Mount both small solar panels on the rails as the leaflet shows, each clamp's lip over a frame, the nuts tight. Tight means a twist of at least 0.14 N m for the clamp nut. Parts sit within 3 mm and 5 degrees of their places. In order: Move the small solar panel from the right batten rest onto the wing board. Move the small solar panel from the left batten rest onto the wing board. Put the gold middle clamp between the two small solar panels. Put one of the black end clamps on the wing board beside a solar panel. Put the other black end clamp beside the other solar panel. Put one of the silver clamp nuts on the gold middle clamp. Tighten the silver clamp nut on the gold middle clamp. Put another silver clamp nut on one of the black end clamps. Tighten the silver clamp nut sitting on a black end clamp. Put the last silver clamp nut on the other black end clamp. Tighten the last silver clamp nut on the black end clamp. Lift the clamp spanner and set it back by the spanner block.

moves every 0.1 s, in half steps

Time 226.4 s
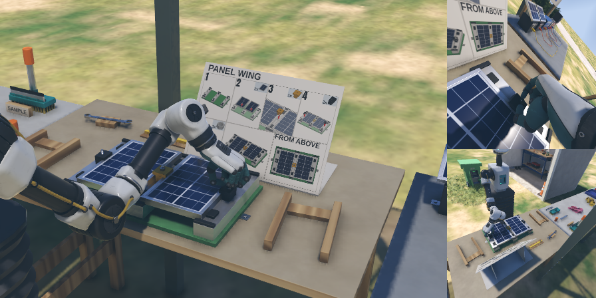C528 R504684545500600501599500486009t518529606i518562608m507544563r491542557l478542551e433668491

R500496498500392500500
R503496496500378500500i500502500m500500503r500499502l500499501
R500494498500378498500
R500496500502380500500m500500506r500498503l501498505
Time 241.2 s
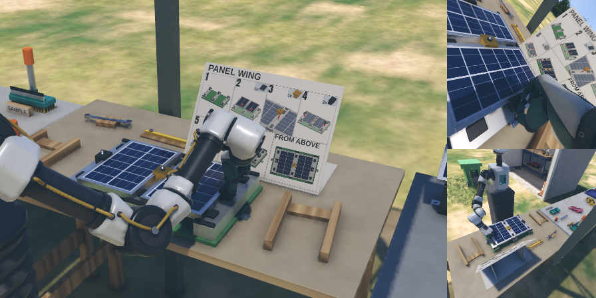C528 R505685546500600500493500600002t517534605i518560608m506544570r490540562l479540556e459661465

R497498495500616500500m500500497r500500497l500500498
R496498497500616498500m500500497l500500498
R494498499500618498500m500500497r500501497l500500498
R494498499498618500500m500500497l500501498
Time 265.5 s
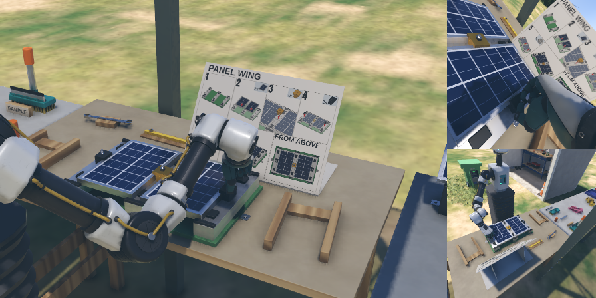C528 R505686546500600500507500600002t518534606i519558607m507544568r490540561l479540555e457663464

R495506495498586502500i503483490m500500497l500500498
R494506497498588500500
R495506495498588500500m500500497r500501498l500501498
R497506495498572500500
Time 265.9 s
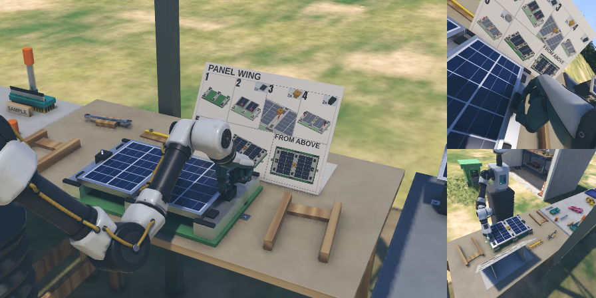C528 R505685546500600500560500580002t515534606i518559607m507544565r490540559l479540553e448670468

R497506495498540500500
Rm500501499r499501499l500501499
hold
hold
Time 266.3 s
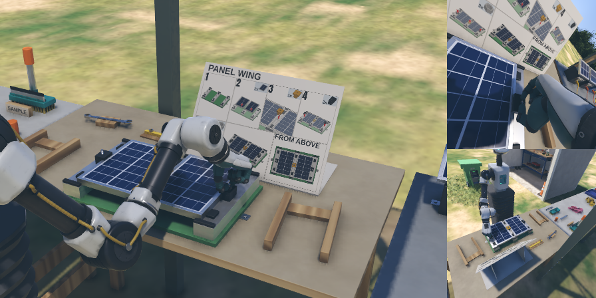C528 R505685546500600500573500569003t513534606i518559608m507545563r490542557l478542551e444671471

R498496500500500500500t504509495i502491495
Rt499500500i500499500m500499500r501500500
Rt500498500i500502500
Rt500495501i499505500
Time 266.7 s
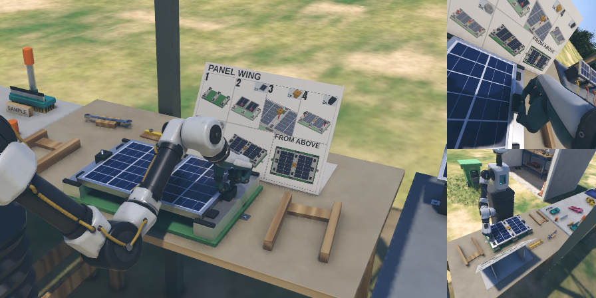C528 R505685546500600500573500569004t513532607i518559608m507544563r491542557l478542551e444671471

Rt500495500
hold
Rt501500499i500502500m500500502r499499502l500499501
hold
R496494497t502501500m500500504l501498502
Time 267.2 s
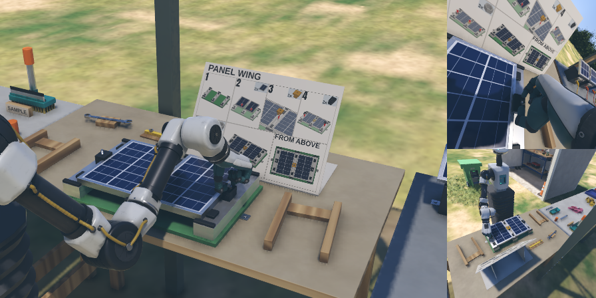C528 R505685546500600500573500569010t514529606i518564608m507544565r490541558l478541552e444671471

R497492495500502500500t503500500m500499506r500500504l501499504
R499490494m500500506l500499503
R499492496t502500500m499500505
R498496498498500500500m499500504r500500502l500500502
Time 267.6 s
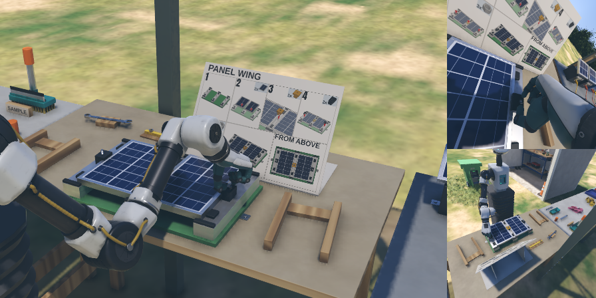C528 R505684545500600500573500568010t516529606i518564608m507544571r490540562l478540555e445671471

Rr500500502
Rr500500502
Rr500500502l500500502
Rr500500502
hold
Rl501500501
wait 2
R496496499l500499501
R496496501
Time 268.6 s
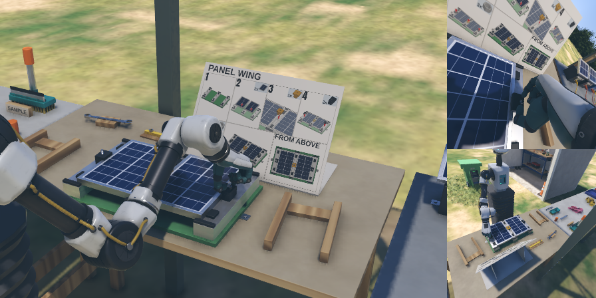C528 R505685545500600499573501568009t517529606i518565608m506543574r490540566l479539559e445671471

hold
hold
hold
R498470500
R498444500t500497500i499502500
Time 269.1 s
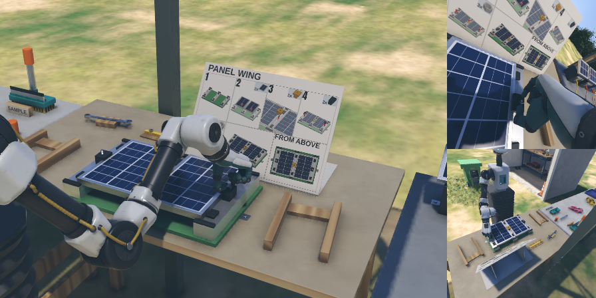C528 R505685546499600499573501568009t517529606i518565608m506543574r490540566l479539560e445671472

R501422508500494500500
R503420519500486500500
R508424540500474500500i500501500
R513434557500464500500
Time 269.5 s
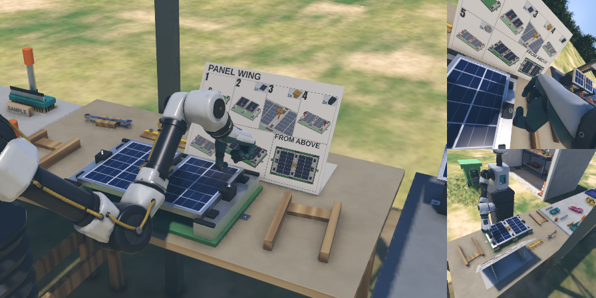C528 R506669549500600500567501574013t517526606i517567608m506543574r490540566l479539560e450664479

R514440565502460500500
R514442563502462500500
R512450551502468500500
R508462536502476498500
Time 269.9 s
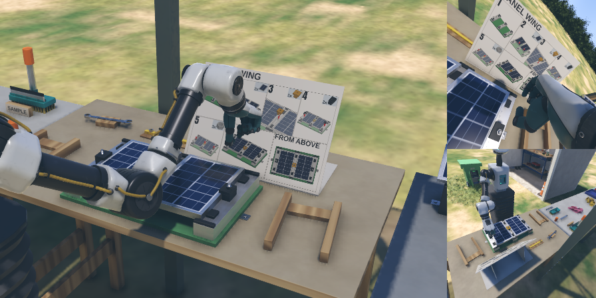C528 R509658562499600500546501589014t517526606i517567608m506543574r490540566l479539560e453652491

R501480516500486498500
R497490506
hold
hold
hold
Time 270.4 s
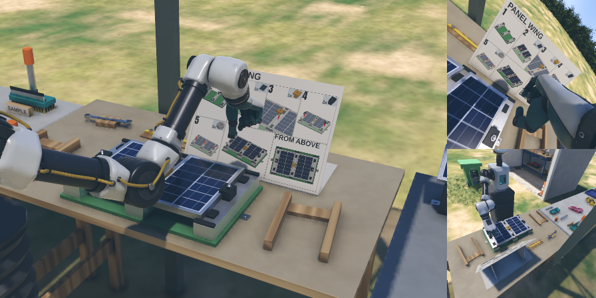C528 R510656564500600500540500592014t517526606i517567608m506543574r490540566l479539560e454649494

B504506505
B510517513
B518529522
B524539529
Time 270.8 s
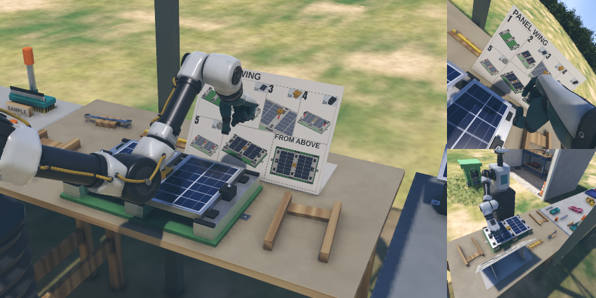C528 R504656574499600500538500593014t517526606i517567608m506543574r490540566l479539560e449649503

B529549536
B532554540
B534557542
B533555541
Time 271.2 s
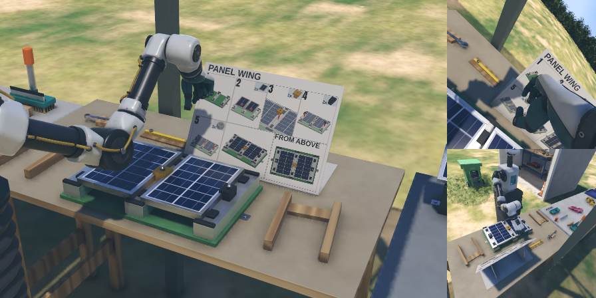C528 R476656611500600499527501596014t517526606i517567608m506543574r490540566l479539560e430649533

B530552539
B526544534
B521535527
B515524518
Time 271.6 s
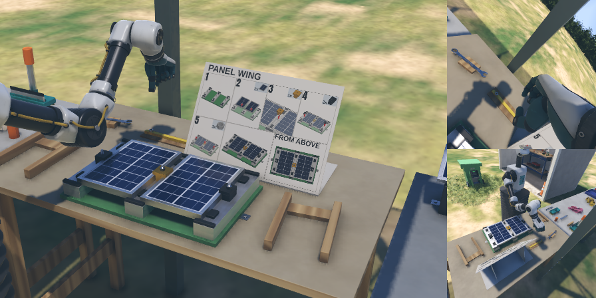C528 R451656638500600499518501598014t517526606i517567608m506543574r490540566l479539560e412649558

B507512509
hold
hold
hold
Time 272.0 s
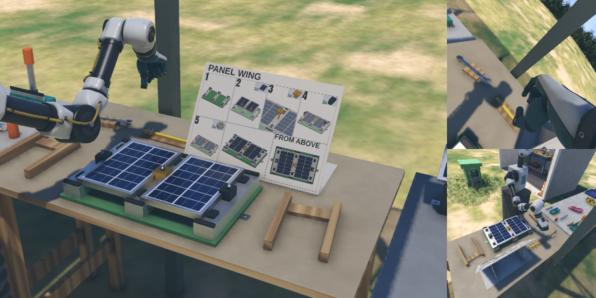C528 R445656644500600500516500599014t517526606i517567608m506543574r490540566l479539560e409649561

hold
R489496506500500500500
hold
R498496498
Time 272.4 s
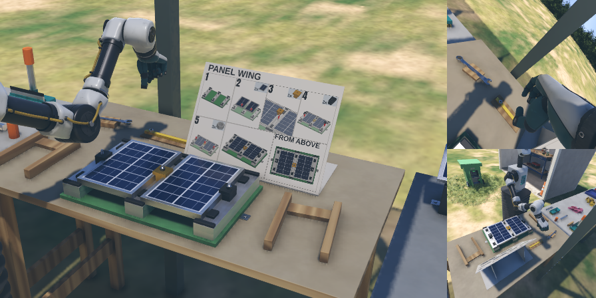C528 R444656644500600500516500599014t517526606i517567608m506543574r490540566l479539560e408649562

hold
hold
hold
R496526514500492500500
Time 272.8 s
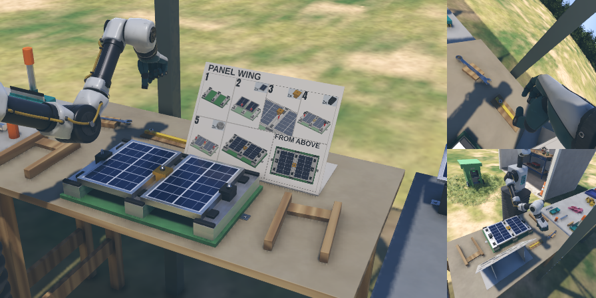C528 R445656644499600500516500599014t517526606i517567608m506543574r490540566l479539560e408649562

R496556528500482500500
R498586538500476500500
R500594538502476498500
R498594528502482498500
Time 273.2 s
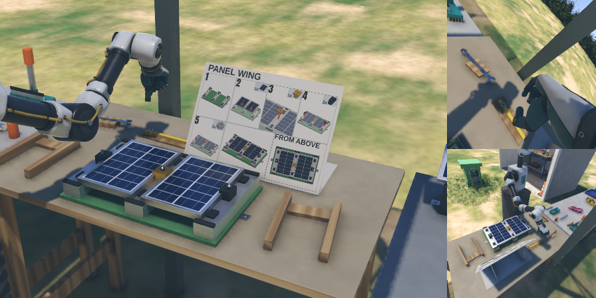C528 R445671651499600499503501600014t517526606i517567608m506543574r490540566l479539560e406649563

R497586516502488498500
R497578506
R498578500
R496574497
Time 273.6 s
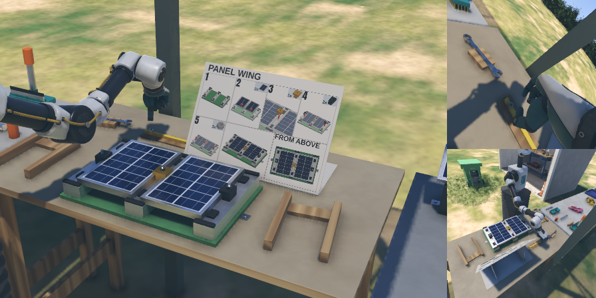C528 R445689653500600500497500600014t517526606i517567608m506543574r490540566l479539560e405651563

R498560498
R498534500
hold
R496496497
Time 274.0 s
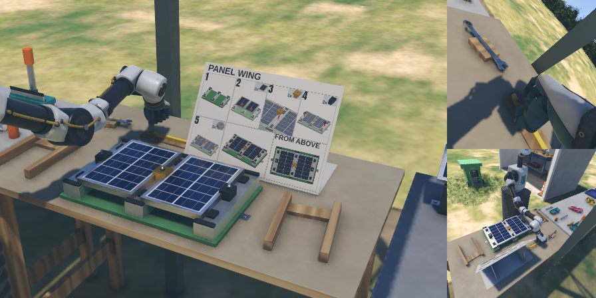C528 R445697653500600500497500600014t517526606i517567608m506543574r490540566l479539560e404652563

hold
hold
hold
R496498499
R494500501
